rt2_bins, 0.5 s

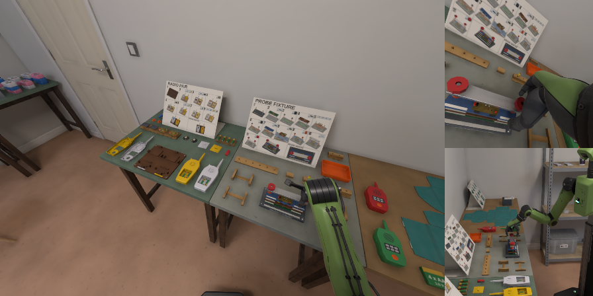R 477 -311 110, 0 0 -100, 80 -60 0, 39, tips 15 10 125, 15 85 125, 6 43 74, -10 40 66. Base. Camera 133 3 699, 73 2 -69, 2 -100 0

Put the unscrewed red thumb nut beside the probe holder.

0 131 119 129 128 127 119 221 128 137 128 128 118 128 128 128 128 128 128 128 128 128 128
